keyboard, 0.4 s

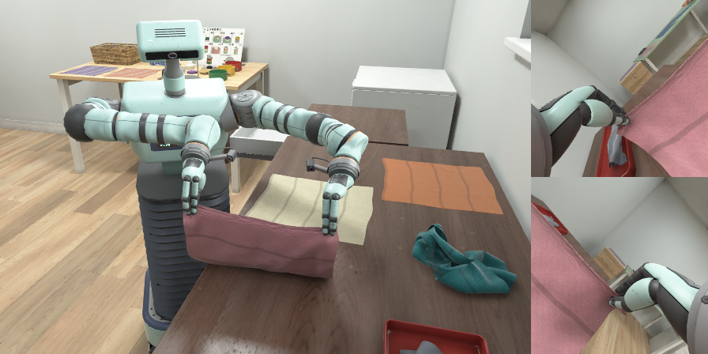R -154 457 797, -4 90 -44, -8 -44 -89, 0, tips 11 32 105, 15 41 105, 3 40 105. L 122 457 722, -12 90 -42, 23 43 87, 0, tips 14 -39 105, 16 -46 106, 4 -37 105. Base. Camera 1437, 0 43 90, 100 0 0

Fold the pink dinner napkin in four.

R> a3 f9 s8 L> a2 f9 s8
